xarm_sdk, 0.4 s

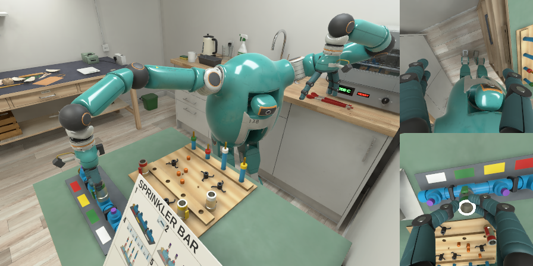R 333 -734 133, 1 -1 -100, -95 -30 0, 18, tips 0 -20 144, 12 11 145, -12 20 146. L 326 96 330, 0 0 -100, 0 -100 0, 126, tips 0 75 145, 12 -74 147, -12 -74 147. Base. Camera 899 -597 635, -79 29 -53, 34 94 2
right.set_servo_cartesian([333.5, -733.9, 133.4, -179.8, -0.7, -72.7])
right.set_gripper_position(122)
right.move_thumb(0.0, -19.7, 144.1)
right.move_index(11.5, 11.0, 144.8)
right.move_middle(-11.5, 19.9, 146.3)
left.set_servo_cartesian([325.9, 95.7, 330.1, 179.9, 0.1, 0.0])
left.set_gripper_position(850)
left.move_thumb(0.0, 75.1, 145.4)
left.move_index(11.5, -74.0, 146.6)
left.move_middle(-11.5, -74.0, 146.6)
base.move(0.0, 0.0, 0.0)

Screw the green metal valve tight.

right.set_servo_cartesian([332.4, -729.5, 134.2, -179.9, 0.0, -101.2])
right.set_gripper_position(0)
right.move_thumb(0.0, 13.2, 126.2)
right.move_index(11.5, -3.7, 138.4)
right.move_middle(-11.5, -14.6, 129.0)
left.set_servo_cartesian([324.8, 97.0, 330.1, 179.9, 0.1, 0.0])
base.move(0.0, -0.1, 0.0)
